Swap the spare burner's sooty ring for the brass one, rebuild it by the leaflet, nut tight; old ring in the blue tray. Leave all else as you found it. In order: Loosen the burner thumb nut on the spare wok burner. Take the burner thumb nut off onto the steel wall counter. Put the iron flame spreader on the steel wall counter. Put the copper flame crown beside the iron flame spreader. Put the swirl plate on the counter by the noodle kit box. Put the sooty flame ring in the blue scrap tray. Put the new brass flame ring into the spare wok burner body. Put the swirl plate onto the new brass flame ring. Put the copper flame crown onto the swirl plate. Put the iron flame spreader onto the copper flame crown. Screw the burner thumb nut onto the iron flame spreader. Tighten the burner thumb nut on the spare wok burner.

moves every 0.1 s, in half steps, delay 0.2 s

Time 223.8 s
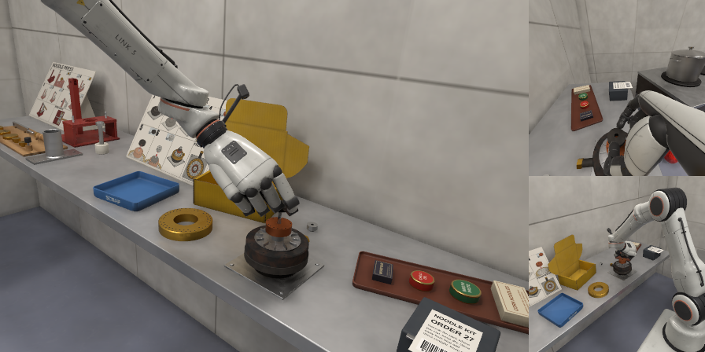C521 R514583428548583528550500414019t524539655i525594657m509564589r486560580l469559572e396470389

R505422484500470500500t501516494i502485493
R509406477500464500500t501518493i502483492
R510402476500462500500t502520492i503481491
R510410476500464500500t502521491i504480490
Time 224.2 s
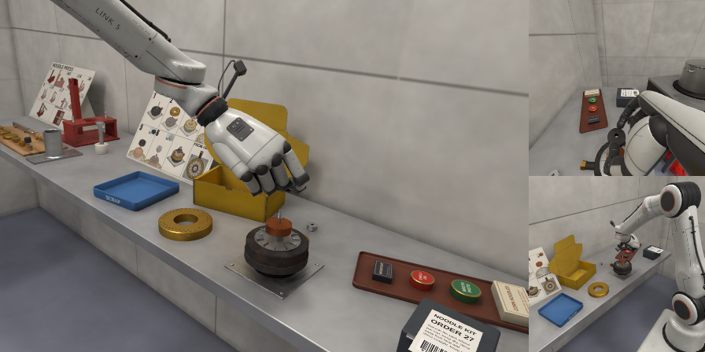C521 R515569426542583536565500424019t524539655i524594656m509564589r486561580l469559572e389465381

R510424476501472498500i504480491
R511438478501478498500
R510446480500478500500
R511454478498478499500
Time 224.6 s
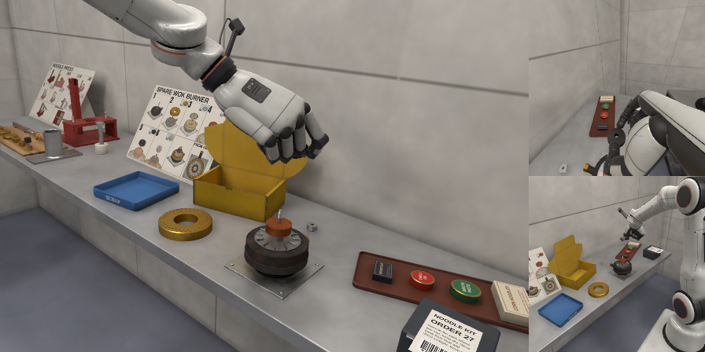C521 R517552422532583546581500442019t524539655i525594657m509564589r486561580l469559572e379461372

R511466474498480499500
R511478474500482500500
R513480475501482498500
R510482476501482498500
